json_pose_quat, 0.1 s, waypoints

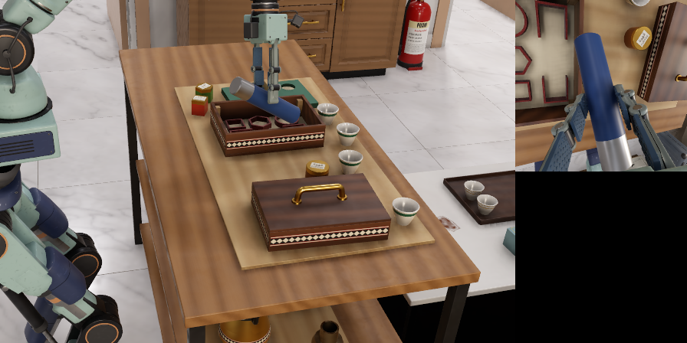R 585 -55 176, -9 -35 -93, 23 -92 32, 43. Base. Camera -19 -1404 897, 34 77 -54, 93 -38 4
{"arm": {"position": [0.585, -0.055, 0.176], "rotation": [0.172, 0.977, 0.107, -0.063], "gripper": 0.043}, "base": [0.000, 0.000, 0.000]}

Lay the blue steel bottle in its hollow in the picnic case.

{"arm": {"position": [0.600, -0.030, 0.170], "rotation": [0.164, 0.984, 0.071, 0.012], "gripper": 0.033}}
